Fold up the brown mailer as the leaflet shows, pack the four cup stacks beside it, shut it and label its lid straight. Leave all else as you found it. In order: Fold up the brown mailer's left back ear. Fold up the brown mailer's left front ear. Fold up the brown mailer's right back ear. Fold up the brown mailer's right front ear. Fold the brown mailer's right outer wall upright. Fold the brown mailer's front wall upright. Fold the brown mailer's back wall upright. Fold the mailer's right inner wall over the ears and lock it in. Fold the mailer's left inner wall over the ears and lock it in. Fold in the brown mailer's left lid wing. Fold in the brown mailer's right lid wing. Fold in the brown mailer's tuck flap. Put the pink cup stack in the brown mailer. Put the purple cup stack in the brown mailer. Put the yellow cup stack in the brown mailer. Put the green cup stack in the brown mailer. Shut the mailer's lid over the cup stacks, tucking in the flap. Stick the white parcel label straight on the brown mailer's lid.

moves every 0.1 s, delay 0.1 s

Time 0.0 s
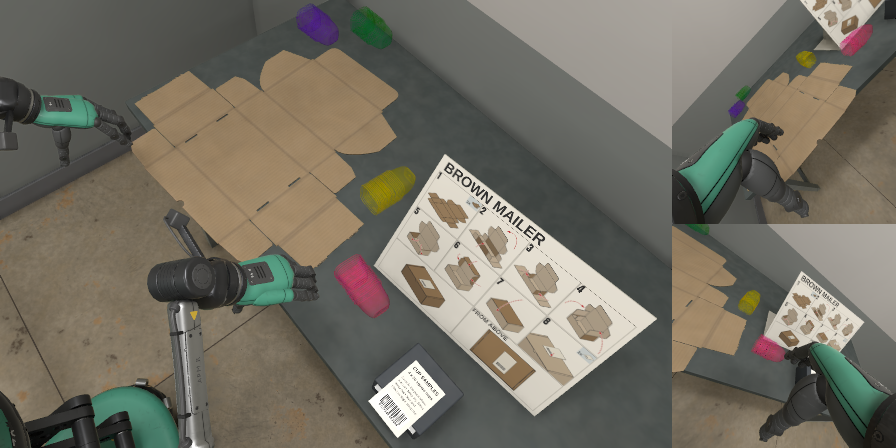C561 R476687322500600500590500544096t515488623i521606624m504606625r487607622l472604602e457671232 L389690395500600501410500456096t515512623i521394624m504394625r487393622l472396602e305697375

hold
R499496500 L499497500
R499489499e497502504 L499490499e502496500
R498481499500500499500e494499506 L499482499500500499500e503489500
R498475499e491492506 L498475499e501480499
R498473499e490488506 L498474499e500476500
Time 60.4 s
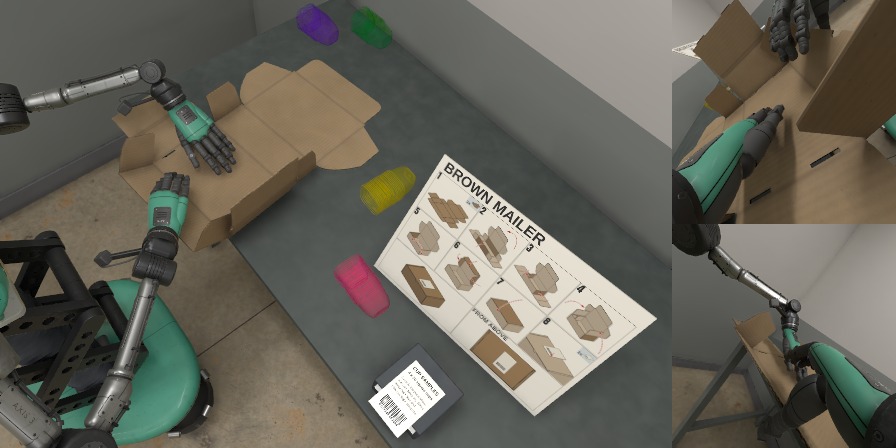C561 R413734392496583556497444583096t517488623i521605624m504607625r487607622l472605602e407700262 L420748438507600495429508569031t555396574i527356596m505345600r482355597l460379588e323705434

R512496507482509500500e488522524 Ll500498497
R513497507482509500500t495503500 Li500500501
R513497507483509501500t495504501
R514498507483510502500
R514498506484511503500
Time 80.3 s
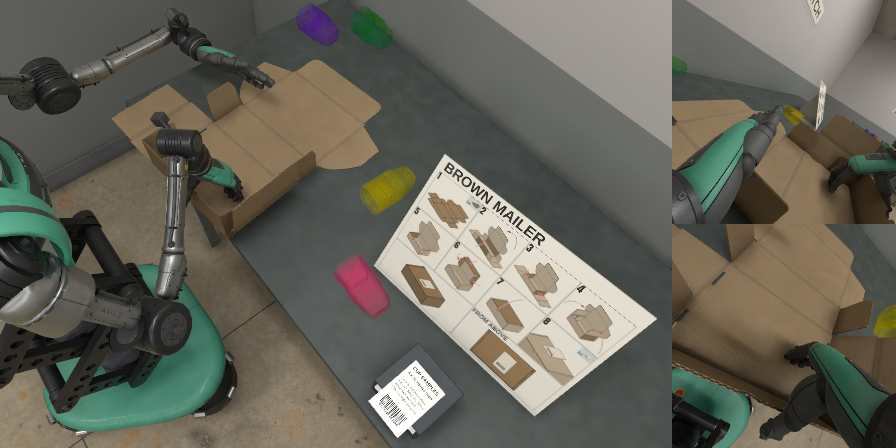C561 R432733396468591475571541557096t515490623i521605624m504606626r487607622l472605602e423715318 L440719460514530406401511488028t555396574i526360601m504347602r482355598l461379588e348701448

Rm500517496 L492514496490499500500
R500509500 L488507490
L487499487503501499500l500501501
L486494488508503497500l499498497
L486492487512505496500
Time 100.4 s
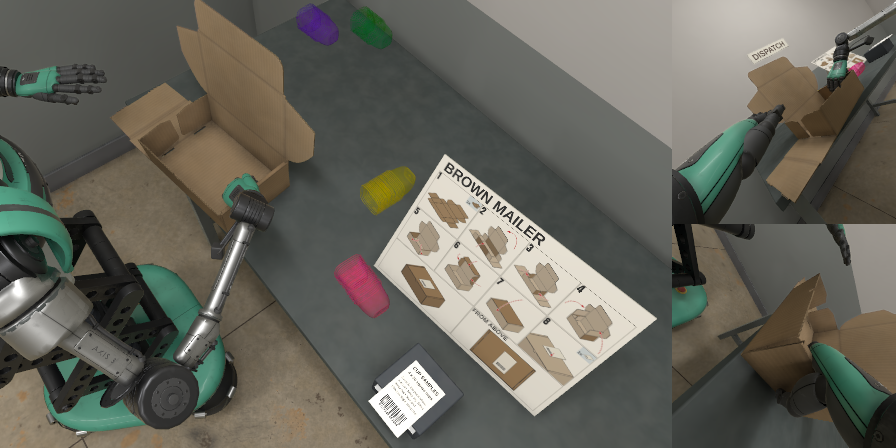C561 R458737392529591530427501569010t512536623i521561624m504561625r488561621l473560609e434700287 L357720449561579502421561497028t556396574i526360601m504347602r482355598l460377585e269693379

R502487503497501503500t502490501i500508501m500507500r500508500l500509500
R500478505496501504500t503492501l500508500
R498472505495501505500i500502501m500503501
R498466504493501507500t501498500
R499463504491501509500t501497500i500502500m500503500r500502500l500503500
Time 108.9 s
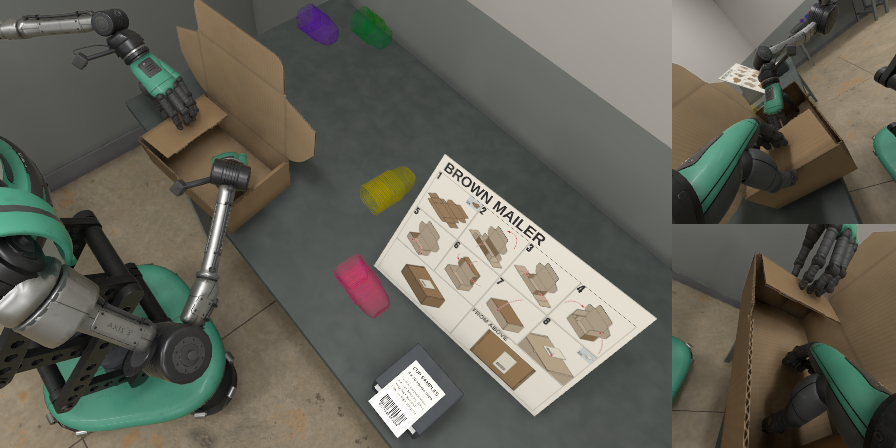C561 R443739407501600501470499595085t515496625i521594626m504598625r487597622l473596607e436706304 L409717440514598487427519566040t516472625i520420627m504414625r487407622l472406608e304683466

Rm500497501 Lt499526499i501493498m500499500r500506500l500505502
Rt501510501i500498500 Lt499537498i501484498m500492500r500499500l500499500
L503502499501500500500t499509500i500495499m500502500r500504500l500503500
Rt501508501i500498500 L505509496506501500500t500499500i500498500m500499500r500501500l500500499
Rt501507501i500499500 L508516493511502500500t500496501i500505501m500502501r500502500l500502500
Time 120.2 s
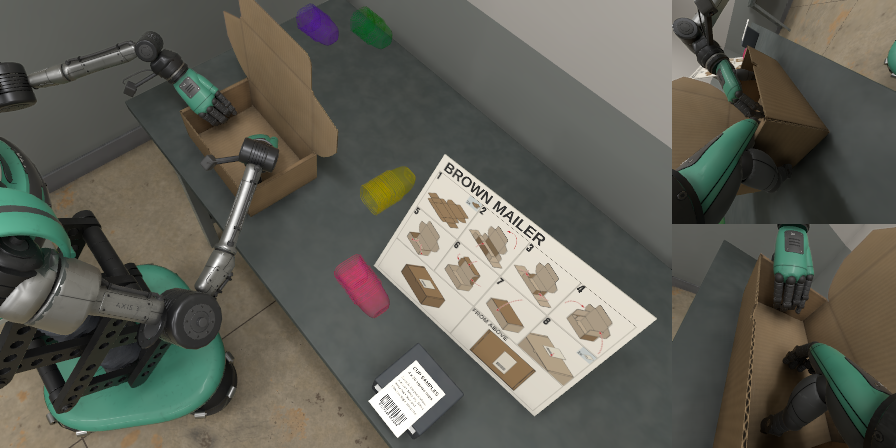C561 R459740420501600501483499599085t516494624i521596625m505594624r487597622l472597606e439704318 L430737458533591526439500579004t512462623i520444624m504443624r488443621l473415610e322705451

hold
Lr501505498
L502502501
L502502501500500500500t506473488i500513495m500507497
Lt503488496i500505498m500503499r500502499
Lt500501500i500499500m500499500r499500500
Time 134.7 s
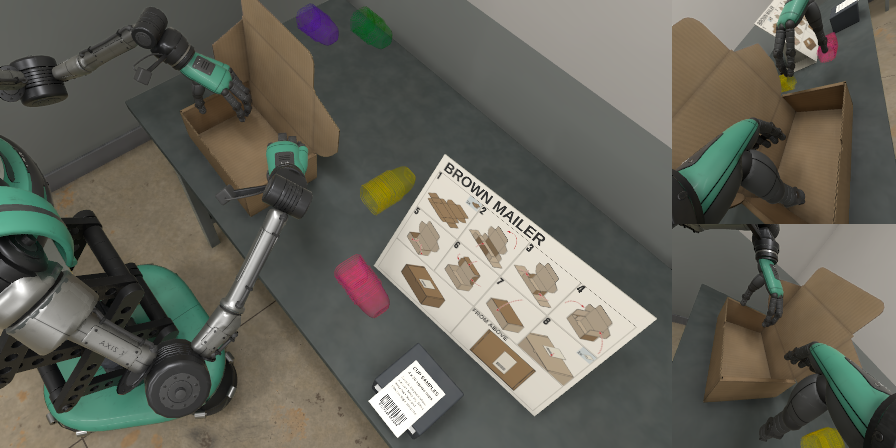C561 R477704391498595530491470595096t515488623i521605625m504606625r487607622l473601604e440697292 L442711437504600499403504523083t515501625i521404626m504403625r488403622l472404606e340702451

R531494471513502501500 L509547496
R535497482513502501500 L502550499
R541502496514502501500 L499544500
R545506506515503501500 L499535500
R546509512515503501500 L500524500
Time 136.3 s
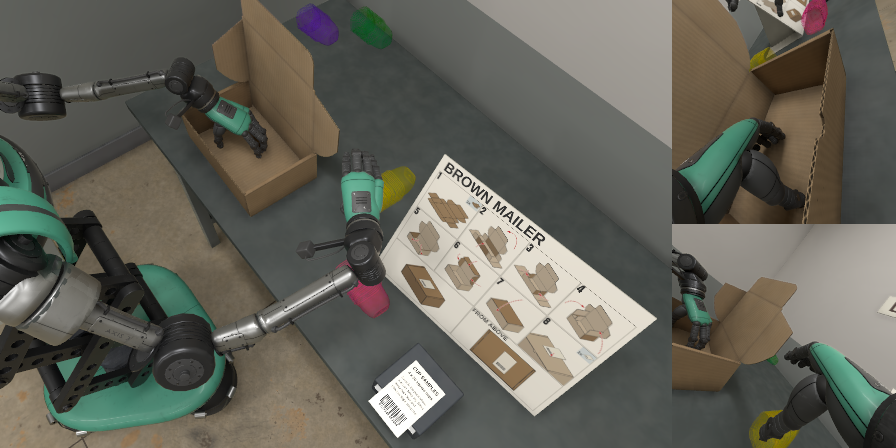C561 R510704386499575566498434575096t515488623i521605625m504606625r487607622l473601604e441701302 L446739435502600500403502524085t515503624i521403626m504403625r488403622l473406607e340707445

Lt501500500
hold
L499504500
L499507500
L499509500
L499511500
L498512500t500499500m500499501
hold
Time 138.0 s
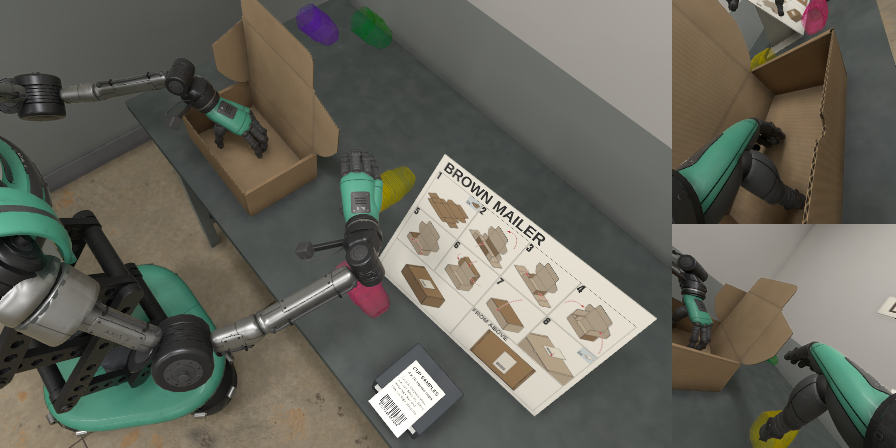C561 R510704385499575566498434575096t515488623i521605625m504606625r487607622l473602603e441701302 L446739435503600500403503524086t515504625i521403626m504404625r488403622l473406607e340707445

R509496534 Lt500498501i500499500m500497501
R498496534501500501500 Lt500495501i500502500m501500500
R484499522 L498514501t500491501i500504500m500502500
R477500503500501500500 Lt500488501i500506501
R477500489500502500500
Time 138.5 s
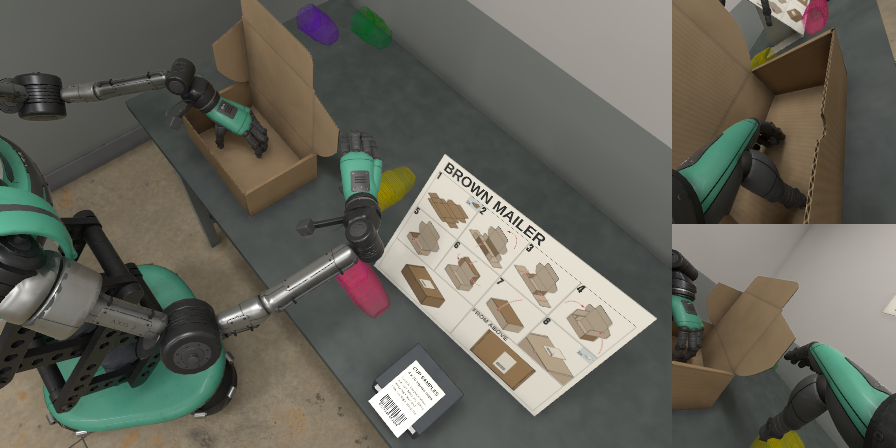C561 R508702397498574567499433574096t515488623i521605625m504606625r487607622l472602603e442701309 L446739436502600500403502524085t515505625i521405626m504405625r488403622l473406607e341707445

R476502484500504500500i501501500 Lt500490501i500503500
R476503486500506500500i501502499 Lt500492501i500502500m500501501
R474504489500508500500 Lt500493501i500501500
R473503492500510500500i502503499 Lt500494501m500500501
R471503495500511500500 Lt500495501i500499500
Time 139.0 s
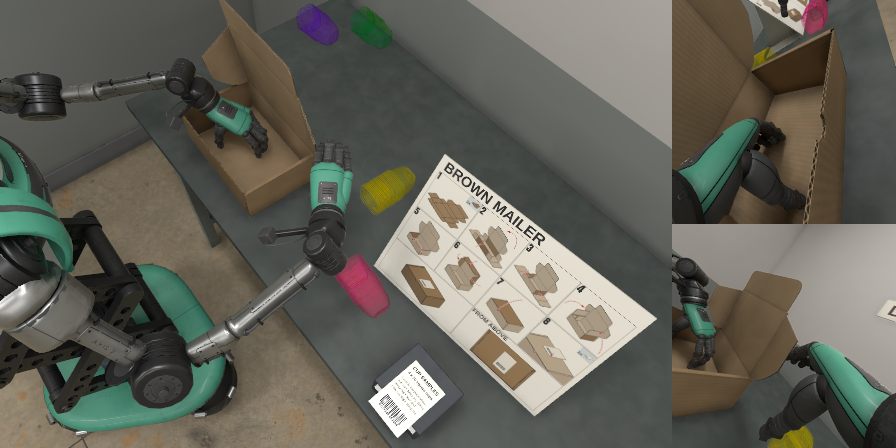C561 R495703390504574567505433574096t515488623i520604624m504606625r487607622l472603603e429708296 L446739435502600500403502524085t515505624i521406626m504405624r488403622l473405607e341707445

R471502499500511500500 Lt500496501
R471501505499511500500 Lm500499501
R473499511498511501500 Lt500497501
R474497517497511501500
R477496521497511501500i502500500 Lt500498500i501498500
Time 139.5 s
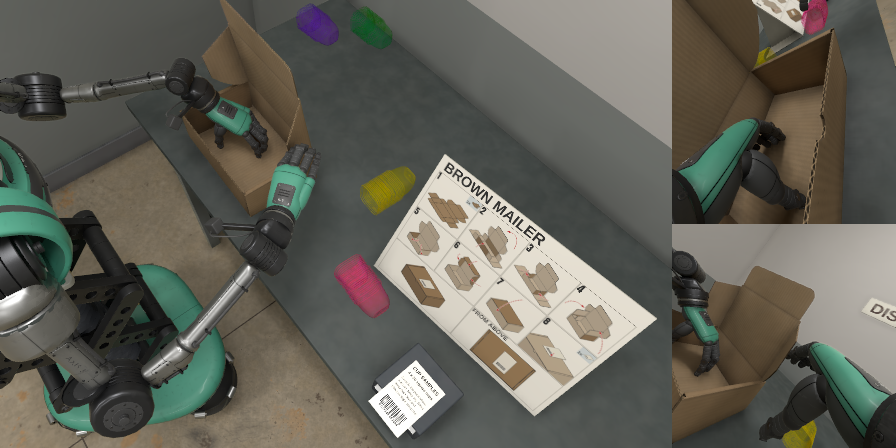C561 R481704391518575563521434572096t515488623i521607624m504606625r487607622l472603603e414712287 L446739435502600500403502524085t515505625i520406626m504404625r488403622l473405607e341707445

R481496525497511501500 Lt500496500i501499500
R484496528497511501500 L497514501t500495501m500500501
R487496530496511501500 Li500501500
R489496531496511502500 Lt500496501m500499501
R494497532496514502500e489509546
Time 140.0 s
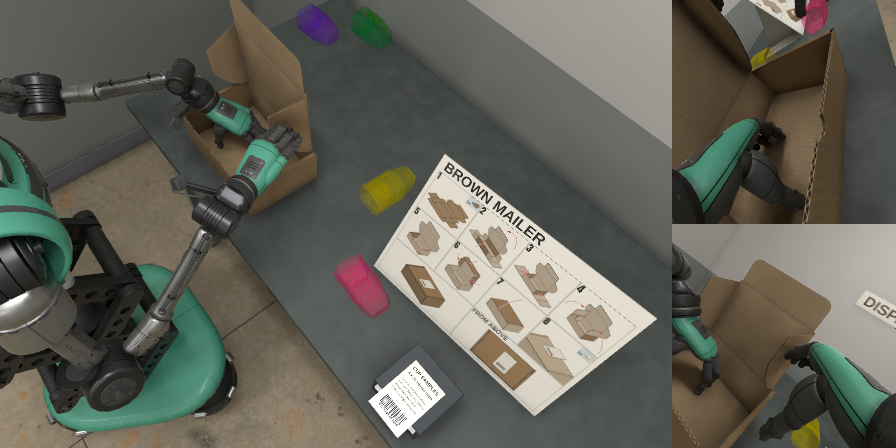C561 R471702402529579555538438569096t515488623i521605624m504606625r487607622l472603603e405719300 L446739435502600500403502524085t515505625i521405626m504405624r488403622l473405607e341707445

R498498533496516502500i502501499e492505545 Lt501495500m500500501
R503498533497517501500i502500500e498501542
R506499533497515501500i501499500e503498539
R510501531497513501500i501498501e510495534 Lt500496501m500500501
R512501528498511501500i501497501e515493528 L498515501i499500500
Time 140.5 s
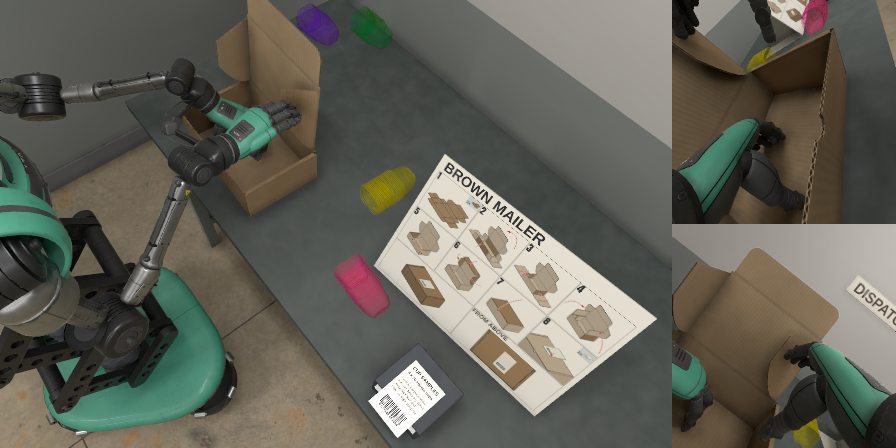C561 R471700416540582542558442558096t515488623i522605624m504606625r487607622l472603603e401721322 L446739435502600500403502524085t515505624i521404626m504404624r488403622l473405607e341707445

R510501518499507501500i500496501e511495516 Lt500497501i500499500
R505502508 Li500499500m500499501
Ri499500500
Ri499504499
Ri499505499m500501500
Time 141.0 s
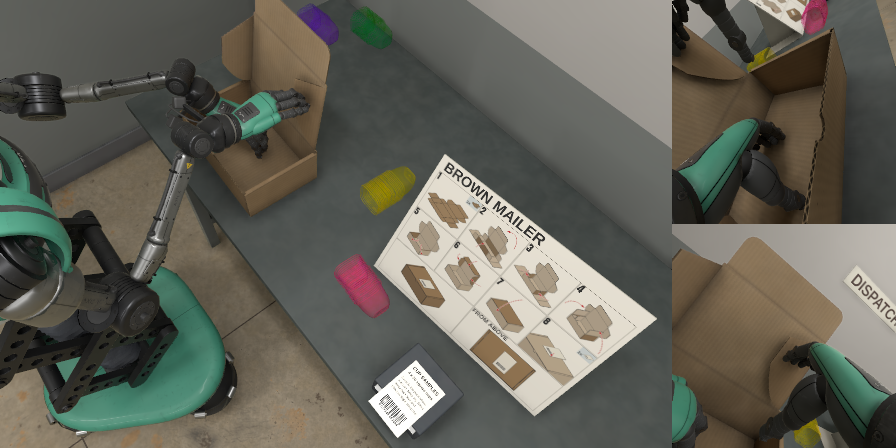C561 R474700423543583536565444552096t515488623i522600625m504605625r487607622l472603603e405719330 L446739435502600500403502524086t515505624i521404626m504405624r488403622l473405607e341707445

hold
Ri500504499m500501500
hold
Ri500504499
R501500501
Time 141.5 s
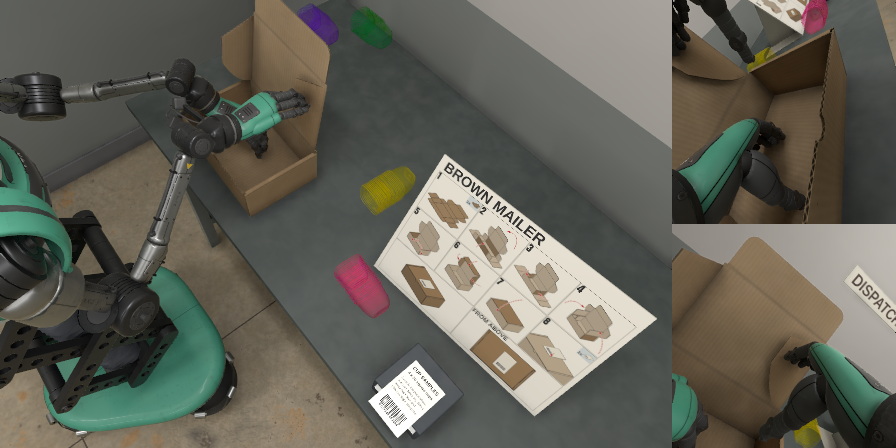C561 R474700423543583536564444552096t515488623i521605625m504606626r487607622l472603603e405719330 L446739435502600500403502524086t515505624i521404626m504405624r488403622l473405607e341707445

R493499489498496501500e513501480
R483498474497490503500e528498454
R486499468496486504500i500503499e532494447
R497499471496484504500e528490455 Lt500497500
R505499475496483504500
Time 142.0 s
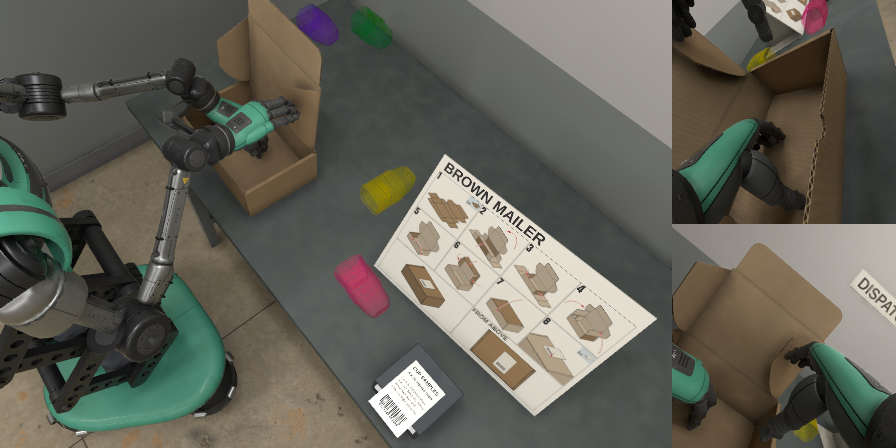C561 R469699415537585538559447561096t515488623i521606624m504607626r487607622l472603603e414719316 L446739435502600500403502524086t515505624i521404626m504405624r488403622l473405607e341707445

R508498476496482504500
R513498472495483504500
R519498466495483504500
R528499466496483503500i500499501
R535500471497483502500i500498501e520478476
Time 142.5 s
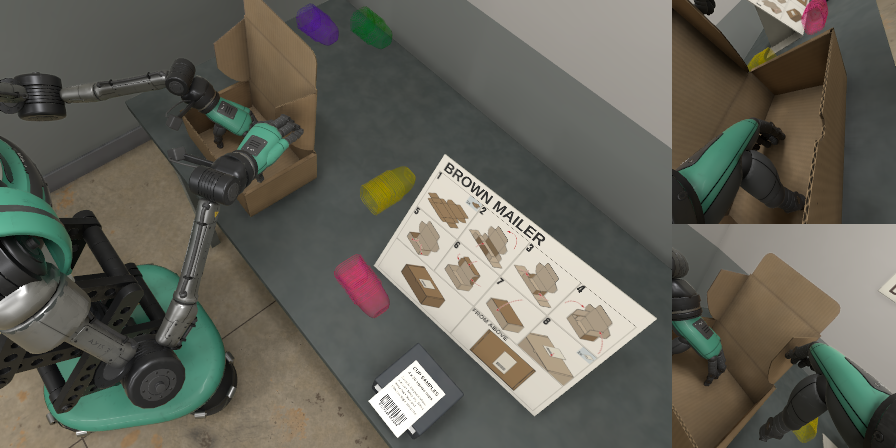C561 R472698400519590539540456580096t515488623i521608623m504607626r487607622l472603603e426710296 L446739435502600500403502524086t515505624i521404626m504405624r488403622l473405607e341707445

R528500482499488501500
R513500494
hold
hold
hold
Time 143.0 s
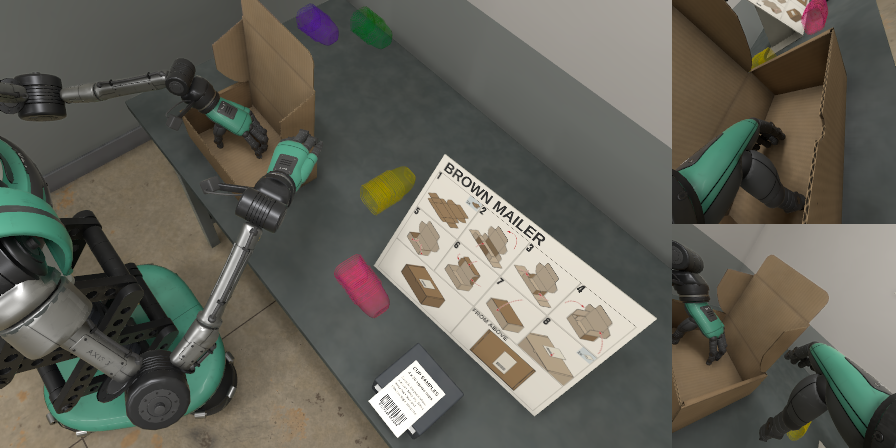C561 R482697391512591540526458587096t515488623i521606624m504607626r487607622l472603603e432704289 L446739435502600500403502524086t515505624i521404626m504405624r488403622l473405607e341707445

hold
R502501502
R503502503
hold
hold
hold
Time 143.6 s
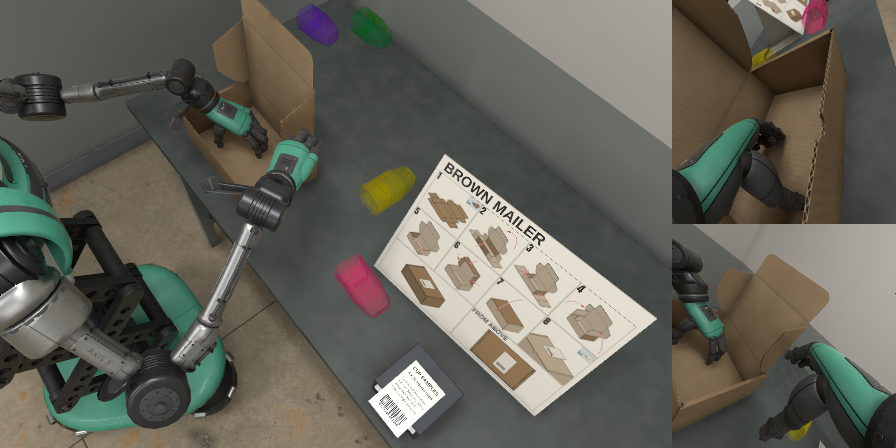C561 R482698391512591540526458587096t515488623i521606624m504607626r487607622l472603603e432704289 L446739435502600500403502524086t515505624i521404626m504405624r488403622l473405607e341707445

hold
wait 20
R499497497507499498500
R497492493515498496500
R495489492517498495500
R495487495516500495500
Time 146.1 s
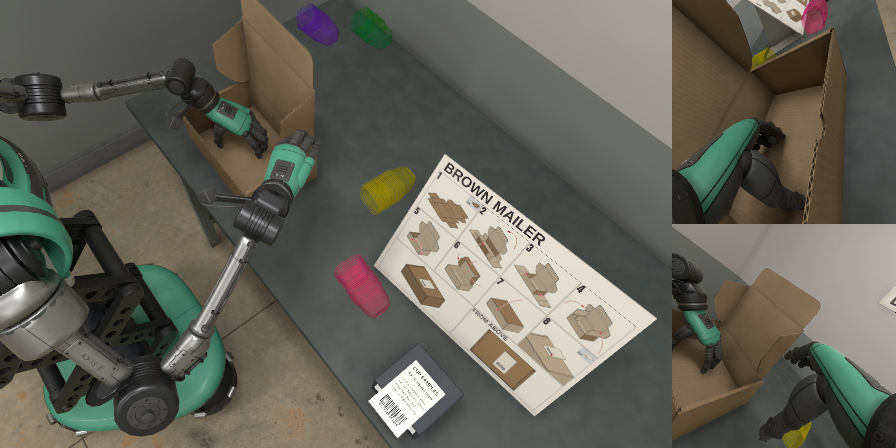C561 R481695390514584552523446581096t515488623i521606624m504607626r487607622l472603603e427706287 L446739435502600500403502524086t515505624i521404626m504405624r488403622l473405607e341707445

R492484502514505495500
R489481510511510496500
R486476517508514496500e479518522
R485473522507516497500e478521536
R485472524507517497500e475522548
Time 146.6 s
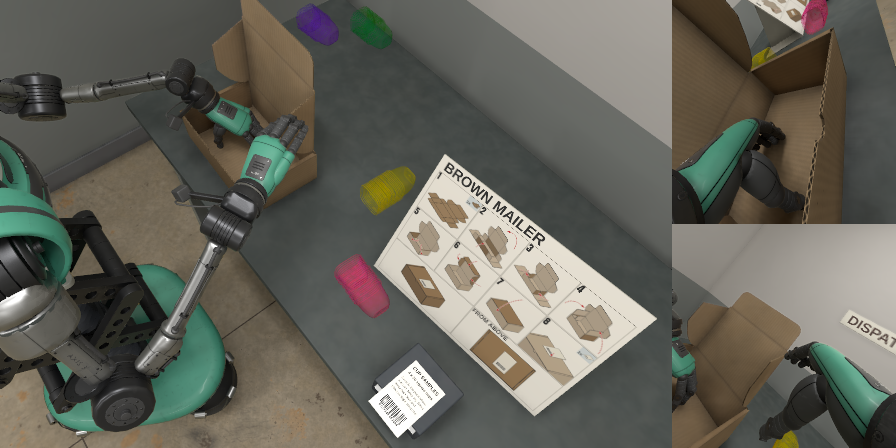C561 R475684394530570565528428564096t515488623i521606624m504607626r487607622l472603603e414713290 L446739435502600500403502524086t515505624i521404626m504405624r488403622l473405607e341707445

R486472526507518496500e474519554
R487475531506518496500e482512552
R489476537505518495500e492505548
R491479545505517494500e499500547
R493482550505516494500e503496547
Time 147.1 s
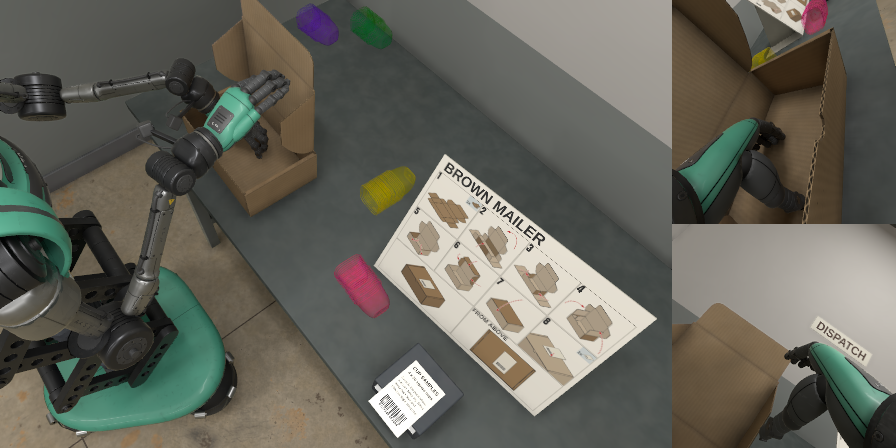C561 R469669409555559559540419544096t515488623i521606624m504607626r487607622l472603603e405721315 L446739435502600500403502524086t515505624i521404626m504404624r488403622l473405607e341707445

R499485551505514494500e513492542
R507489548504511495500e524487534
R520496539502506497500e535485521
R529504529e539484508
R524512516e531489494
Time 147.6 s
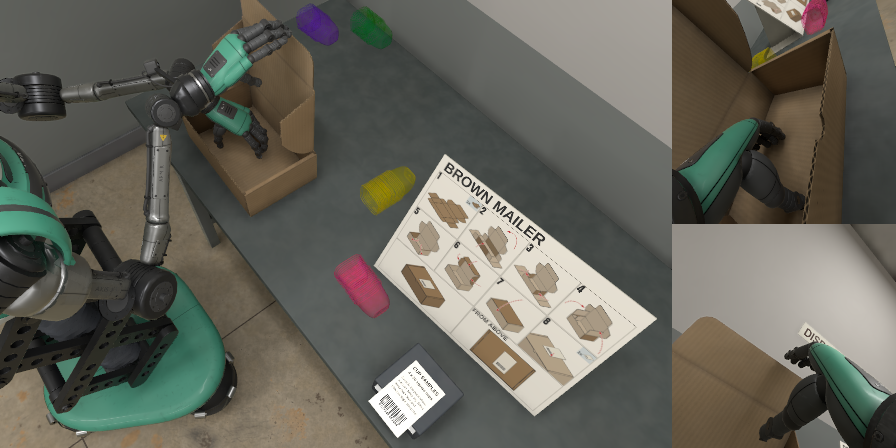C561 R472663432569550551540414530096t515488623i521606624m504607626r487607622l472603603e414716335 L446739435502600500403502524086t515505624i521404626m504404624r488403622l473405607e341707445

R510516504500500500500e519495485
R495513493e512500480
R485508487e508501479
R482506485e501503481
R481507485i500496502e494506484
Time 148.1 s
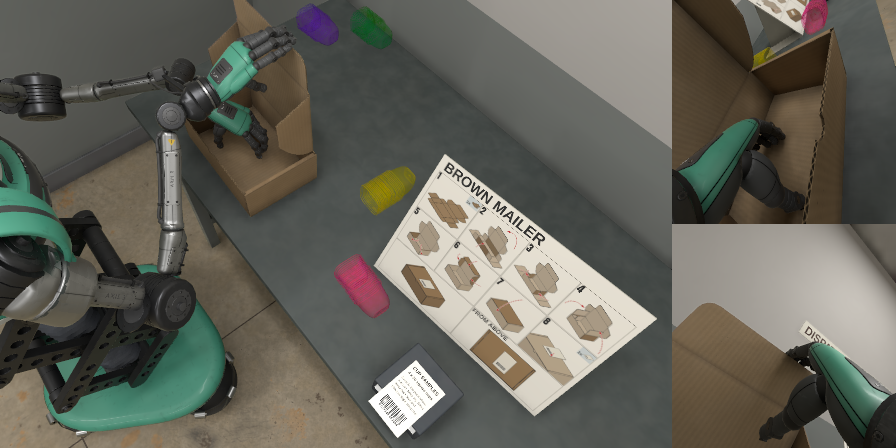C561 R471668431570549552540413530096t515488623i521610623m504607626r487607622l472603603e424713329 L446739435502600500403502524086t515505624i521404626m504404624r488403622l473405607e341707445

R481508485i500494502e490508485
R481510485r500499500e488508484
R483513486i500492503e487507483
R485518487e486506481
R489524490i499491503e486506480
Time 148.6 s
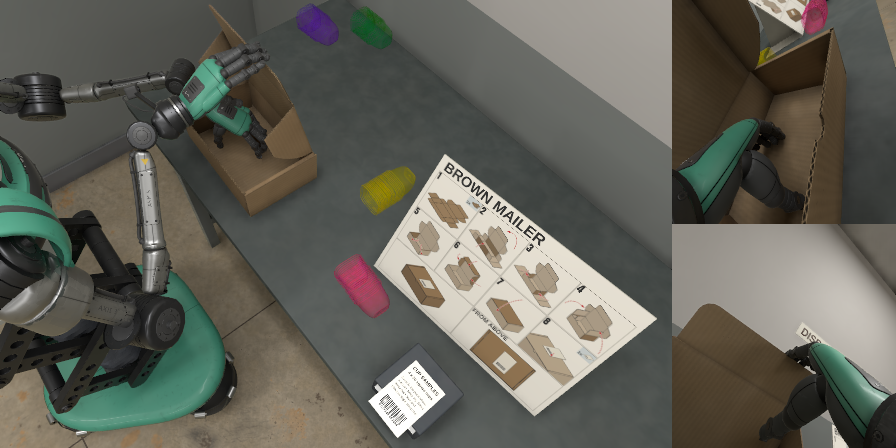C561 R460670422570549553539413529096t515488623i522610623m504607626r487607622l472603603e419716321 L446739435502600500403502524086t514505624i521404626m504404624r488403622l473405607e341707445

R493530494497501502500i499489504e487505481
R501537500495501506500i499486505e491504488
R510543506492501511500i499483506 L499515501499500502500
R516539510490500512500i499484505m500499500
R516531511490500512500 L498516502
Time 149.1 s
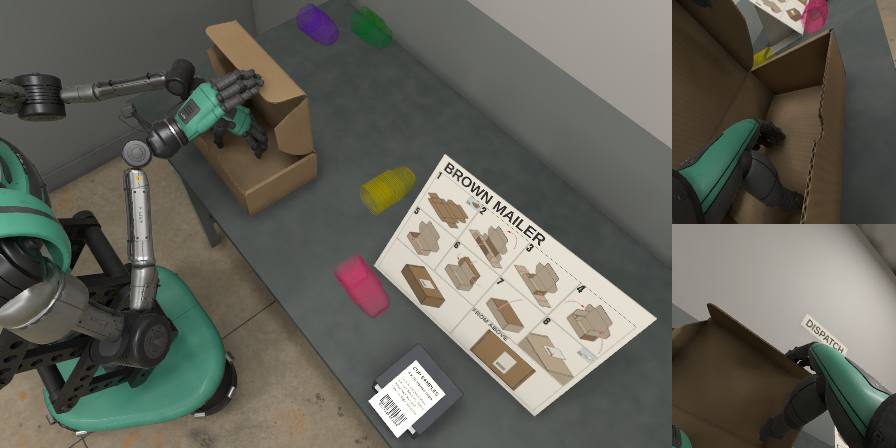C561 R457684420566556550545417533096t515488623i521605624m504608625r487607622l472603603e414719313 L446739435502600500403502524086t514505624i521404626m503404624r488403622l473405607e341707445

R515524510492500510500
R513518509494500508500i500494502 L498515501
R509511506i500496501 L498515501
R505505503i500497501
R500497498500500499500i500498500
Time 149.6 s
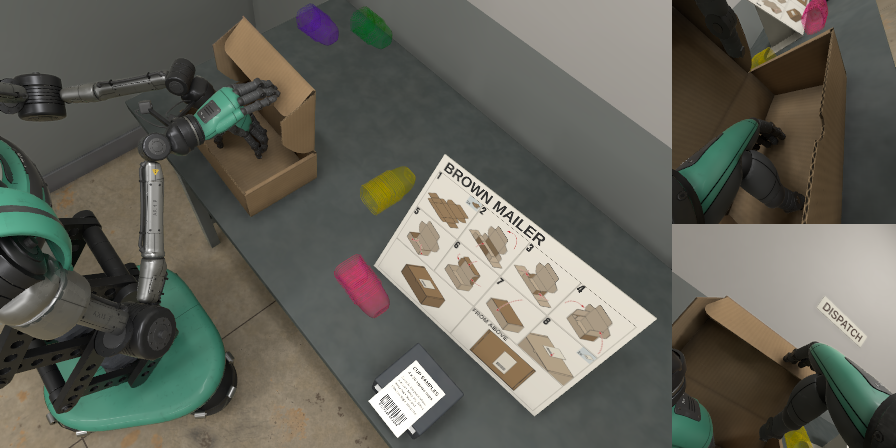C561 R462692424559567544554426540096t515488623i521600626m504607625r487607622l472603603e415718317 L446739435502600500403502524086t514505624i521404626m503404624r488403622l473405607e341707445

R496489496503501495500i500501500
R498476497507501491500i500502499e501499496
R503464502509500488500i500504499e508497502
R513456509507500490500i500505498e515494516
R518457514504500495500i500506498e518491526
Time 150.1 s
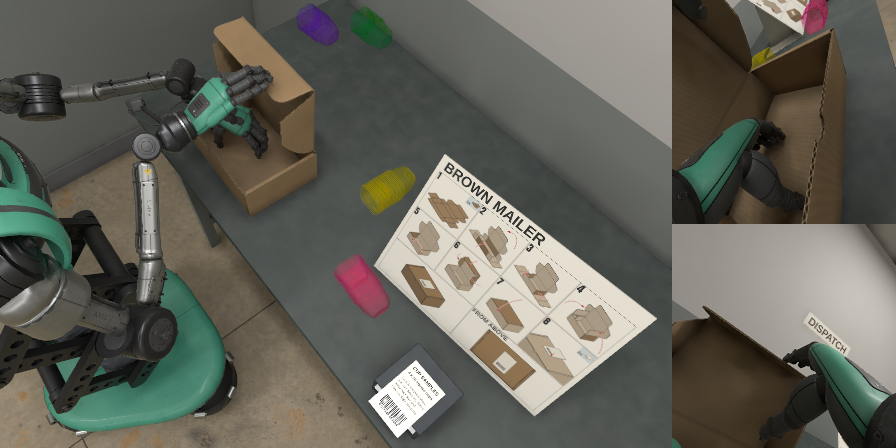C561 R461679423568553550543415532096t515488623i521600626m504607625r487607622l472603603e416718316 L446739435502600500403502524086t514505624i521404626m503404624r488403622l473405607e341707445

R514472511i500505498e513492520
R507490505e505497507
hold
hold
hold
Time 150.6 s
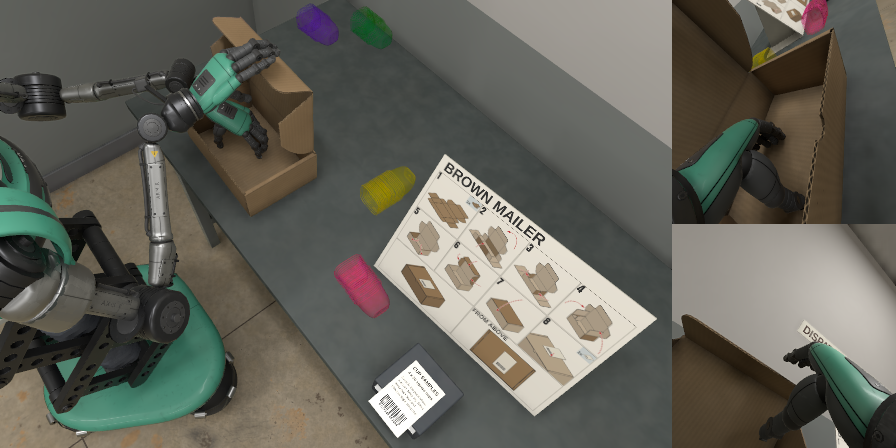C561 R465669426569550551541414530096t515488623i521601626m504607625r487607622l472603603e421715324 L446739435502600500403502524086t514505624i521404626m504404624r488403622l473405607e341707445

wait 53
L497514501
R501497501500500499500e490500503 L497510501e497498498
R501488501e477497506 L498502501e497490498
R501479500e471489509 L498491501500500501500e497480498
R500474500e472483510 L499479501e499474498
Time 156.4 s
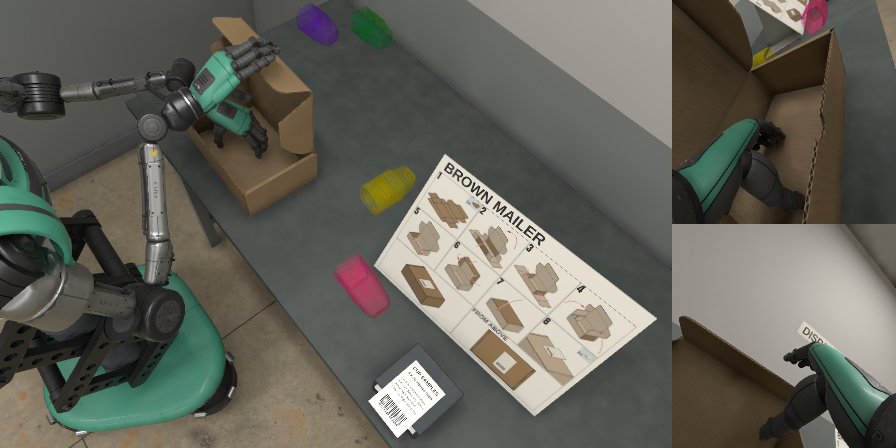C561 R466667426570550552540413530096t515488623i521602625m504607625r487607622l472603603e417715325 L446739435501600500403502524085t515503624i521404626m504403625r488403622l473405607e340705444

R499472499e475480510 L499472500t500501500e500473499
R499477499e479480507 L500476499e500475498
R500481500e482480505 L500479500e500476498
R501482501e483480504 L500481500e500477498
R501481501e483479505 L500481500e499477498
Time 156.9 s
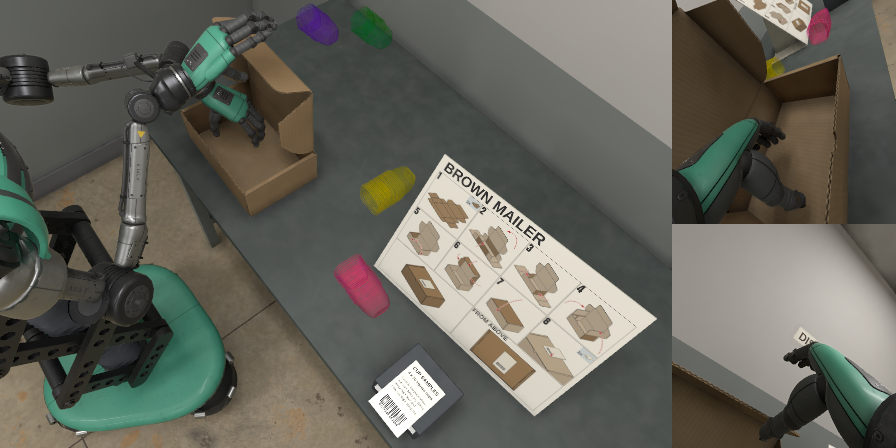C561 R465654426570550551540413530096t515488623i521602625m504607625r487607622l472603603e405705330 L446727436501600500403501524085t515503624i521404626m504403625r488403622l473405607e340692444

R500482500e481479505 L500482499e500477497
R499486500e478479504 L500485500e499478497
R500493500e478485504 L499493500e499484497
Re485494503
R501502500500500501500
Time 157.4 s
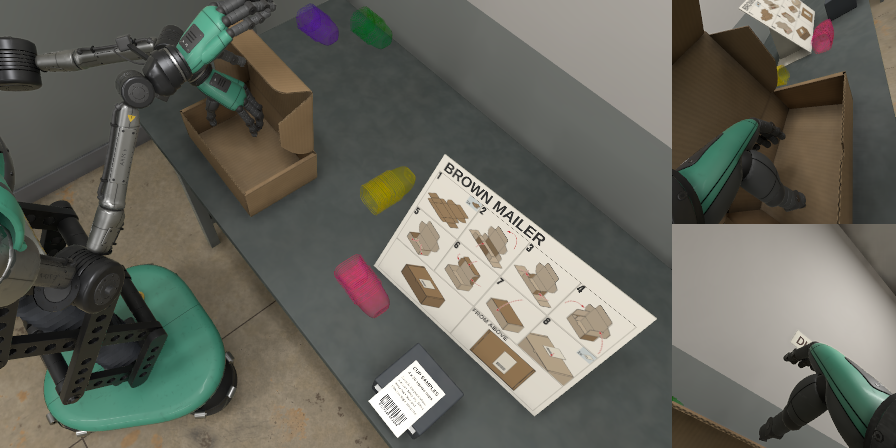C561 R465645426570550552540413530096t515488623i521602625m504607625r487607622l472603603e395695332 L446718436501600500403501524085t515504624i521404626m504403625r488403622l473405607e339681443

L501500500
R501498500500500500500
hold
R499499500
hold
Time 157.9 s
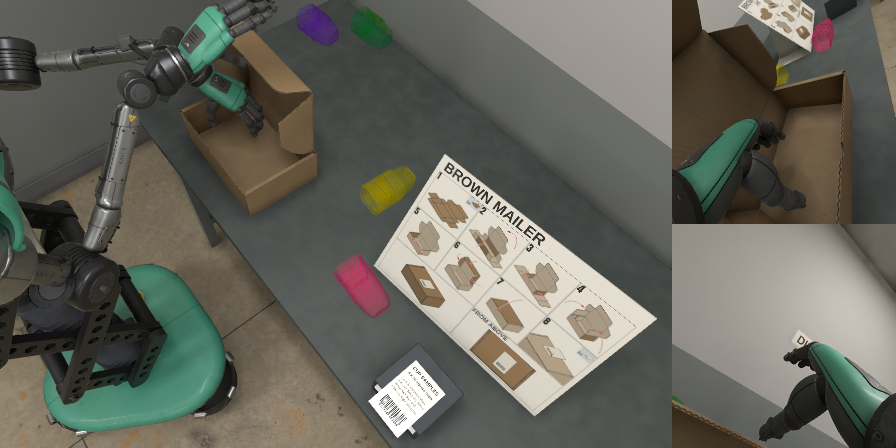C561 R466646426569550551540414530096t515488623i521602625m504607625r487607622l472603603e394695333 L446719436501600500403501524085t515504624i521404626m504403625r488403622l473405607e339681442

hold
hold
hold
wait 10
R497499478e512504475 L489489492i500499500m500499500r500499500
R495501458t500506502i500499500m500497500r500497500l500497502e526505449 L478479485t500502500i500497500m500497500r500497500l500496498
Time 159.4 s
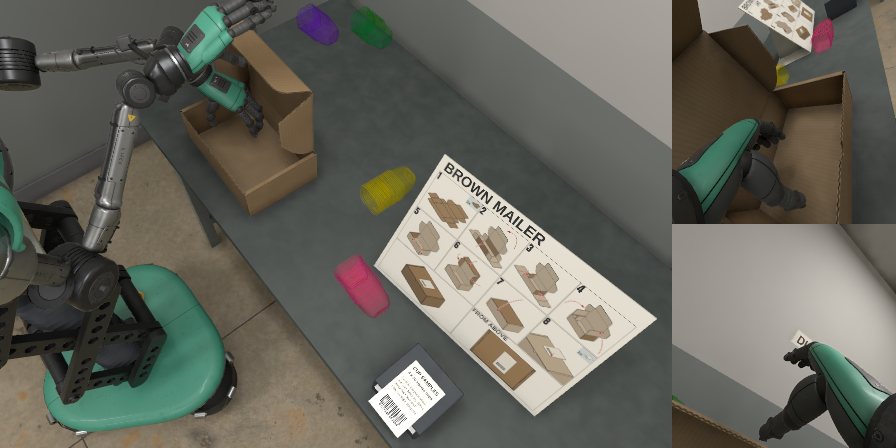C561 R466646426569550551540414530096t515488623i521603625m504607625r487607622l472603603e394695333 L445719435501600500403501524085t515503624i521404626m504403625r488403622l473405607e339681442

R495505450498499502500i500497500m500495500r500495500e533501436 L471476487500498500500
R498512453495497504500i500497500r500495500e519498442 L470480495500497500500
R502522459492494507500i500501499m500495500r500496500e509496447 L469487510500495499500
R505530465489493509500t500507501m500499500e510491448 L467492522499493498500l499497499
R507533468487492510500t500501500i501507498m500498500 L466495528499492497500
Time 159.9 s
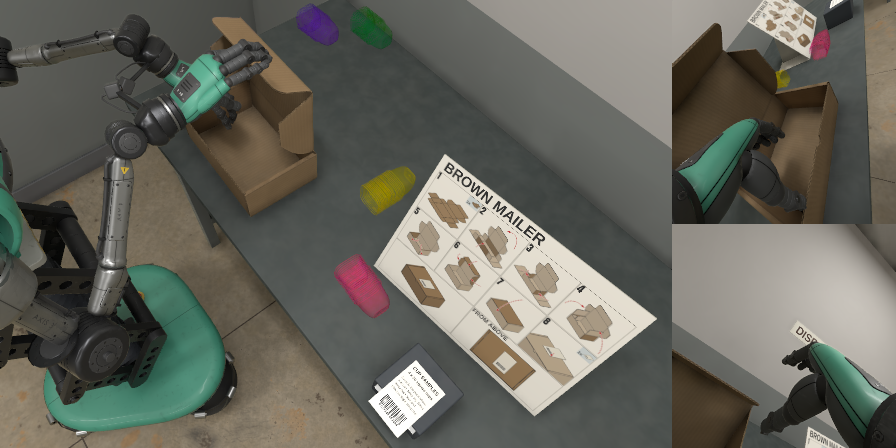C561 R464653402563559551544419539089t515494625i520595627m504601625r488601622l472600605e404695305 L430709434503600500402503518090t515506624i521401626m504401625r488400622l473403606e326682445

R508533468487492510500t500502500 L466494528500492497500
R509534467487492511500t500509501i500501500m500496500 L466495527500492498500
R508534467487492511500t500498499i500502499m500499500 L467494526500492498500
R508535468487491510500t500504500m500498500 L467495527500492497500
R508535469487491510500t500493499m500501500 L466495528500492497500
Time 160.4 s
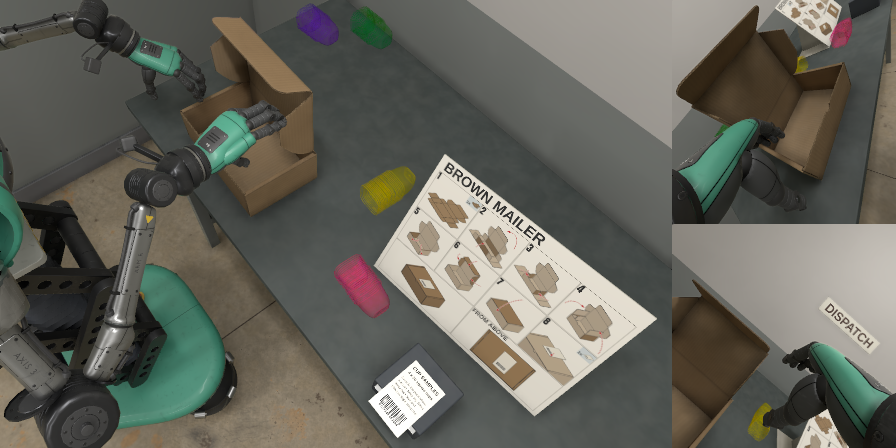C561 R467672385543580543549440563083t515500625i521597627m504598625r488600622l472600605e411684277 L413706448509600501400509504090t515506624i521401626m504401625r488400622l472400605e305678449

R508534469487492511500m500501500 L465495528500492497500e461482499
R508534469487492511500i500504498 L466495528500492498500
R509535468488492511500i500504498 L467495527500492498500
R509535469488492511500i500504498 L467494527500492497500
R508535469487492510500 L466495527500492497500
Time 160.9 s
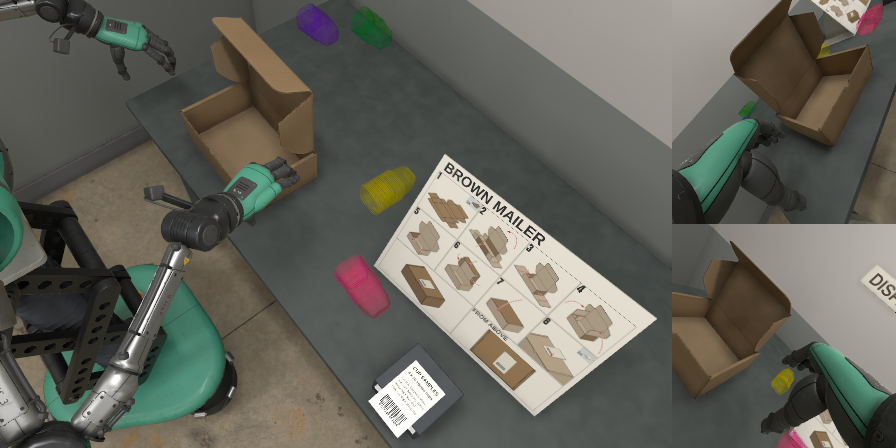C561 R471691368521594528547466581088t515494625i521595627m504599625r488600622l472600605e417663258 L396703463514599502402514490090t515506624i521401626m504401625r488400622l472400605e284668449

R507532471488492509500 L468496525500493498500
R504520482492495506500 L479497516500496499500
R502507493 L492499507
hold
R500500500
